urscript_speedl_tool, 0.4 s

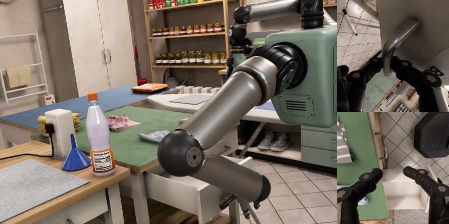R 270 302 1564, -8 99 -7, 73 1 -68, 30, tips 0 -24 145, 23 103 129, 0 23 147, -23 102 129. L 179 586 1144, -3 50 86, -48 -77 43, 0, tips 0 2 142, 23 -85 142, 0 -8 147, -23 -77 145. Base. Camera 1347, -2 24 97, 99 10 0

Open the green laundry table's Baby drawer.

speedl(in_tool([0.000, 0.000, 0.000, 0.00, 0.00, 0.00]), a=5) # right
rq_move(194) # right
set_thumb([0.000, 0.000, 0.000]) # right
set_index([0.000, 0.000, 0.000]) # right
set_middle([0.000, 0.000, 0.000]) # right
set_ring([0.000, 0.000, 0.000]) # right
speedl(in_tool([-0.008, -0.011, -0.010, 0.00, -0.03, 0.00]), a=5) # left
rq_move(255) # left
set_thumb([0.000, 0.000, 0.000]) # left
set_index([0.000, 0.000, 0.000]) # left
set_middle([0.000, 0.000, 0.000]) # left
set_ring([0.000, 0.000, 0.000]) # left
set_base([0.000, 0.000, 0.000])
